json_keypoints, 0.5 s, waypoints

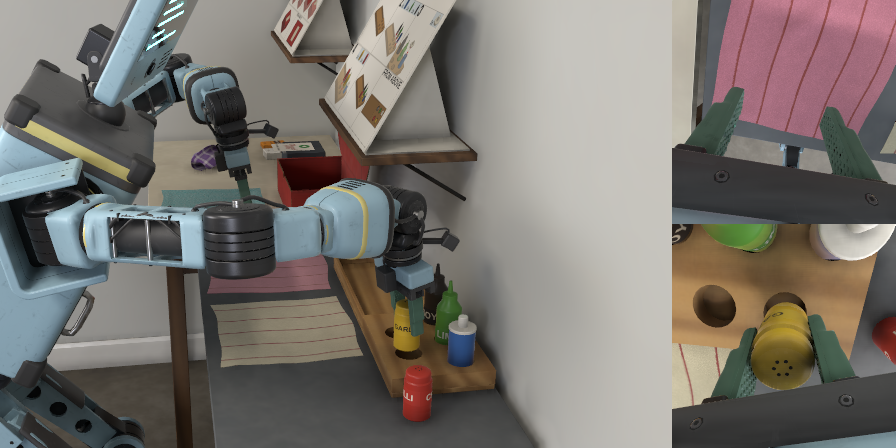R 622 -286 96, 13 5 -99, 32 -95 0, 41. L 392 231 147, 18 1 -98, 0 -100 -1, 66. Base. Camera 259 -1633 798, 16 92 -35, 99 -17 1
{"right": {"points": [606.0, -291.6, 215.0, 612.3, -256.8, 96.4, 631.9, -314.4, 96.1]}, "left": {"points": [371.2, 230.5, 265.0, 392.4, 188.2, 146.6, 392.5, 274.5, 147.2]}, "base": [0.0, 0.0, 0.000]}

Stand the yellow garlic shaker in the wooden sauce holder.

{"right": {"points": [610.9, -290.2, 200.7, 618.8, -259.9, 82.1, 635.2, -308.1, 81.8]}, "left": {"points": [371.2, 230.5, 265.4, 392.4, 188.2, 147.0, 392.5, 274.5, 147.6]}, "base": [-0.2, 0.0, 0.000]}
